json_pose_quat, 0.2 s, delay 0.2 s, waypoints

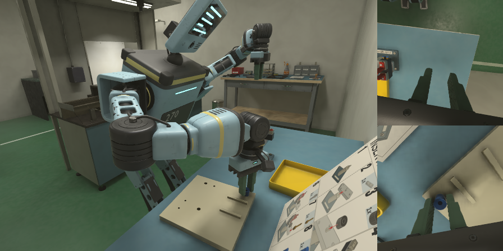R 502 -210 37, -1 0 -100, -49 -87 0, 23. L 389 319 314, 0 1 -100, 18 98 1, 28. Base. Camera 625 -714 434, -51 79 -34, 85 53 -4
{"right": {"position": [0.502, -0.210, 0.037], "rotation": [0.000, -0.967, 0.256, 0.004], "gripper": 0.023}, "left": {"position": [0.389, 0.319, 0.314], "rotation": [0.002, -0.092, -0.996, -0.003], "gripper": 0.028}, "base": [0.000, 0.000, 0.000]}

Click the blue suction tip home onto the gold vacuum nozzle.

{"right": {"position": [0.501, -0.209, 0.051], "rotation": [0.000, -0.967, 0.256, 0.000], "gripper": 0.011}, "left": {"rotation": [0.001, -0.093, -0.996, -0.001]}}
